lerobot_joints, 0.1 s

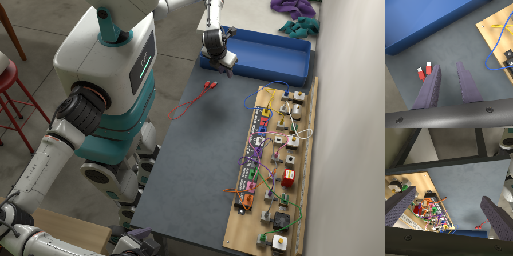R joints 126 102 -113 96 118 -93 -71, 354 -459 221, 19 54 -82, -94 34 0, 128. L joints 83 56 -89 135 69 -109 -37, 361 297 139, 17 38 -91, 92 -39 1, 31. Torso joints 397. Base. Camera 484 -726 1124, -15 58 -80, 97 26 1
{"right_j1.pos": 126.4, "right_j2.pos": 102.4, "right_j3.pos": -113.0, "right_j4.pos": 95.7, "right_j5.pos": 117.5, "right_j6.pos": -93.2, "right_j7.pos": -71.0, "right_grip.pos": 100, "left_j1.pos": 82.8, "left_j2.pos": 56.3, "left_j3.pos": -88.6, "left_j4.pos": 134.7, "left_j5.pos": 69.0, "left_j6.pos": -109.5, "left_j7.pos": -36.7, "left_grip.pos": 24, "t1.pos": 396.8, "forward.pos": 0.0, "left.pos": 0.0, "turn_left.pos": 0.0}

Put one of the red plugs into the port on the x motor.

{"right_j1.pos": 126.3, "right_j2.pos": 102.5, "right_j3.pos": -113.2, "right_j4.pos": 95.7, "right_j5.pos": 117.5, "right_j6.pos": -93.0, "right_j7.pos": -71.2, "right_grip.pos": 100, "left_j1.pos": 80.1, "left_j2.pos": 52.2, "left_j3.pos": -99.8, "left_j4.pos": 140.0, "left_j5.pos": 56.2, "left_j6.pos": -114.3, "left_j7.pos": -29.2, "left_grip.pos": 24, "t1.pos": 398.4, "forward.pos": -0.1, "left.pos": 0.0, "turn_left.pos": 0.0}
